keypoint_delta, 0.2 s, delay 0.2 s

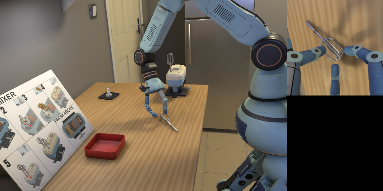R 41 513 1072, 22 88 -41, -45 47 76, 40, tips 0 -28 147, 25 14 146, -24 14 146. Base. Camera 550, -3 37 93, 100 7 0

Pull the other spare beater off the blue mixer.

R513432535495519526485504516t500499499i500500500m499500500 B500500500
